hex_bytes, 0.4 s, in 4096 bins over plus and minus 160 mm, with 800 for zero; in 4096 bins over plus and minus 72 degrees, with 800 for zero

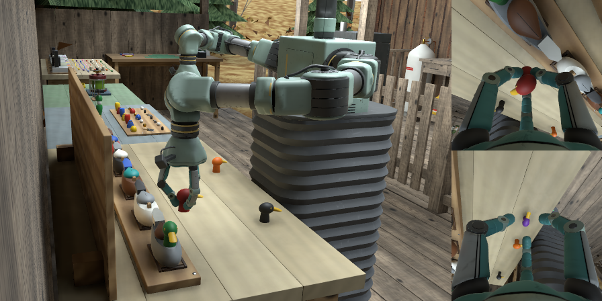R -127 324 1671, 0 100 0, 97 0 24, 47, tips 0 -31 147, 27 16 147, -27 16 147. L -78 399 957, 0 100 1, -100 0 -6, 17, tips 0 16 146, 14 -8 146, -15 -9 146. Base. Camera 507, 1 28 96, 100 -4 0

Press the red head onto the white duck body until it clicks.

8047FE802800800800AA98008008008008008008008008006F49F477E8097FBC1BFC0800800800800800800800800800800800800
